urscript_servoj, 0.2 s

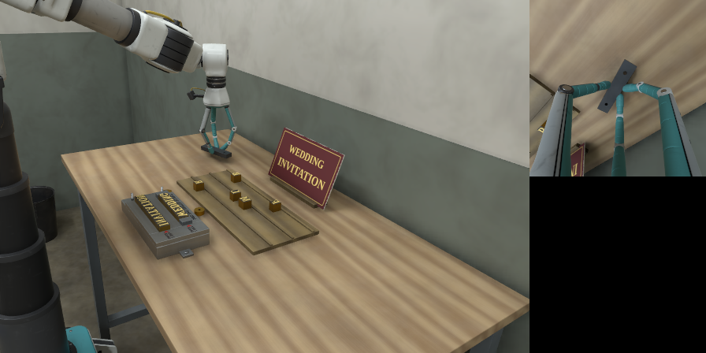R joints 64 -5 -86 55 65 -80 44, 620 122 35, 0 0 -100, 96 29 0, 21, tips 0 -21 200, 11 11 198, -9 11 198. Torso joints 534. Base. Camera 7 -1089 529, 51 76 -40, 84 -54 3
servoj([1.1237, -0.0898, -1.5072, 0.9554, 1.1376, -1.4015, 0.7748])
rq_move(224)
set_thumb([0.000, -0.021, 0.200])
set_index([0.011, 0.011, 0.198])
set_middle([-0.009, 0.011, 0.198])
set_torso([0.534])
set_base([0.000, 0.000, 0.0000])

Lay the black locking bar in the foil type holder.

servoj([1.1774, 0.0559, -1.5108, 1.2778, 1.1773, -1.4940, 0.6784])
rq_move(246)
set_thumb([0.000, -0.001, 0.193])
set_index([0.005, -0.004, 0.194])
set_middle([-0.004, -0.005, 0.194])
set_base([0.000, 0.000, 0.0001])
